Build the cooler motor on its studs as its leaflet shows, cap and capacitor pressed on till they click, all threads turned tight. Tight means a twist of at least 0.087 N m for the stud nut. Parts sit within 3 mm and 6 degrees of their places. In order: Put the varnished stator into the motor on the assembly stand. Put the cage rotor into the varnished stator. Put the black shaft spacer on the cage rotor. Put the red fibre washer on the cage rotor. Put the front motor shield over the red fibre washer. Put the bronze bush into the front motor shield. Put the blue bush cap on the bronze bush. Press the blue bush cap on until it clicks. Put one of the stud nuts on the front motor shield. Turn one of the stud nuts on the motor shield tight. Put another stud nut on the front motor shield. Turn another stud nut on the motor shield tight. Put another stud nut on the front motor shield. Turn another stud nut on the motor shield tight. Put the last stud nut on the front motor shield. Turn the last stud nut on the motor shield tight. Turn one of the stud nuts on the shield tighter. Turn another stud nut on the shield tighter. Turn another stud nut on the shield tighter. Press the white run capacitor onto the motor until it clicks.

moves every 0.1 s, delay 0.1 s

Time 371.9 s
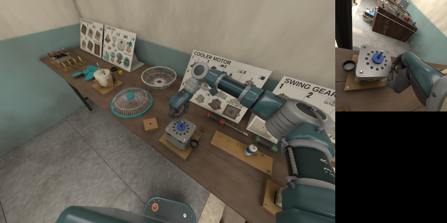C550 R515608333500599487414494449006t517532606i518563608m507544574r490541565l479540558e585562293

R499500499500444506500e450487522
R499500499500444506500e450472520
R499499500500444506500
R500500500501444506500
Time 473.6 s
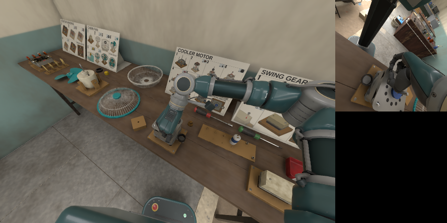C550 R505606310498599512436508423000t516537605i522557608m506543569r490540561l479540556e590546290

R500501501499550507500e530484471
R500501501499546506500m500500497r500501497l500500498
R500501500499539505500e511473483
R500501500499533504500
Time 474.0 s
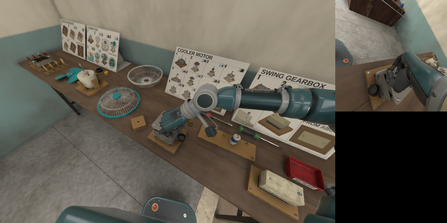C550 R505606311498599512401499489000t518537605i518558608m506543566r490540559l479541553e602539279

R500502499499529503500m500501498r499501499l500501499e505493492
R500502498499529503500e510522493
R499502498499534504500e513548495
R499502499500538505500m500501500r500502499
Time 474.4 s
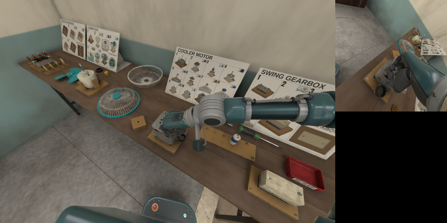C550 R506606310497599512406493534000t518537605i518557608m506544563r490541557l478541552e605537275

R499502500500537505500
R499501500500523503500e497540502
R499501500500509501500
hold
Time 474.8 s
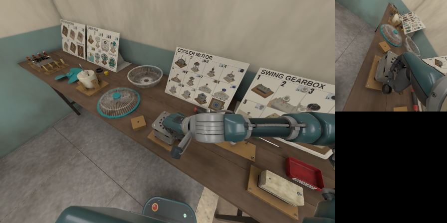C550 R506606310496599513432488572000t517536605i518557608m506545563r490543556l478542551e606554276

hold
R498502500500496498500t501508496i502491494
R498502500500490498500t500502499i500497498
R498502499501479497500t500499500i500501500e506483494
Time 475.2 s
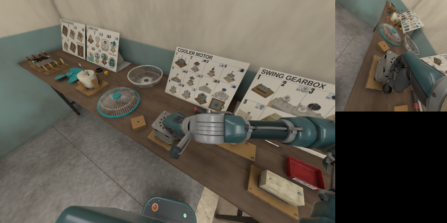C550 R506606310496599513432488573000t518536605i518557608m506545563r490543556l478542551e606556276

R499502499501468495500t500499500i500502500
R499501499501463495500t500498501i499503501
R499499500502463496500t500497500i500502500
R498499500502464496500t500497500i500502500
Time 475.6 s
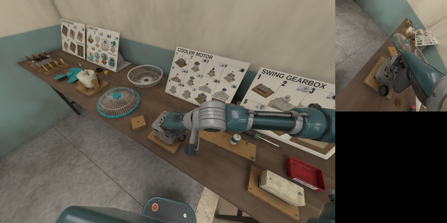C550 R506606310497599512409493540002t517535605i518559608m506545563r490543556l478542551e607547274

R498498500501464496500t500499500i500502500e492507510
R497499499501460495500e489522515
R498500499502454495500t500500501i499502500m500499503r500499502l500499502
R497500499502449494500t500499501m500500506r500497504l501497503
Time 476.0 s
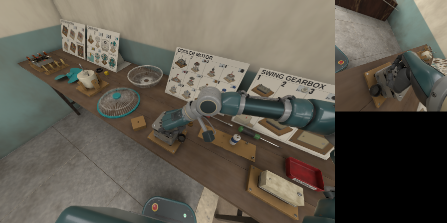C550 R505606310497599513401499487005t517533605i518562608m506545563r490543556l478542551e604550279

R497499499502445493500i500500499m500500506r500498506l501498505e463503532
R497499498502442493500m500500506r500499504l500499503
R498500498502440492500m500500502l500500502e454495531
R498500498502440492500m500500502r500500502l500500502
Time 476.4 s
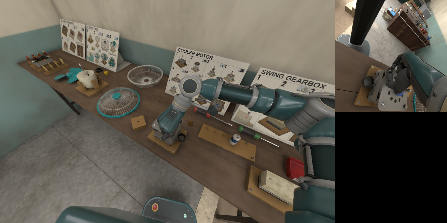C550 R505606310496599513440508420006t517532606i518563608m506545570r490540562l479539556e590553290

R498500498503440492500m500500502r500500502e454491523
R499500498503441491500r500500502e457486518
R499500498503441491500m500500502r500500502l500500502e457471514
R500500498503448492500r500500502e463468509
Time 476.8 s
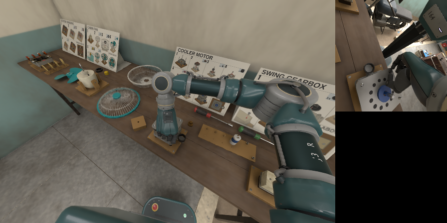C550 R505606309496599512523513404006t517532606i518563608m506544572r490540564l478539558e571549300

R500500499502469495500
Rm500499501
R500500500l501500500
hold
